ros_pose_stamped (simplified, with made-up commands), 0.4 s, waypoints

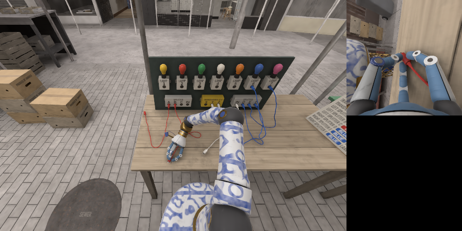R 399 168 18, -70 47 -55, 45 -31 -84, 14, tips 0 -12 146, 15 5 147, -16 6 147. Base. Head 0 46. Camera 21 151 774, 70 0 -72, 0 -100 0
pose: {position: {x: 0.3989, y: 0.1675, z: 0.0175}, orientation: {x: -0.776, y: -0.413, z: 0.225, w: 0.420}}
gripper: {position: 0.0142}
thumb: {thumb_x: 0.0000, thumb_y: -0.0124, thumb_z: 0.1463}
index: {index_x: 0.0150, index_y: 0.0051, index_z: 0.1467}
middle: {middle_x: -0.0162, middle_y: 0.0055, middle_z: 0.1469}
base: {forward: 0.0000, left: 0.0000, turn_left: 0.000}
head: {pan: 0.001, tilt: 0.799}

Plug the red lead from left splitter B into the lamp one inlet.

pose: {position: {x: 0.3990, y: 0.1675, z: 0.0177}, orientation: {x: -0.776, y: -0.413, z: 0.225, w: 0.420}}
gripper: {position: 0.0357}
thumb: {thumb_x: 0.0000, thumb_y: -0.0254, thumb_z: 0.1464}
index: {index_x: 0.0222, index_y: 0.0121, index_z: 0.1467}
middle: {middle_x: -0.0235, middle_y: 0.0123, middle_z: 0.1468}
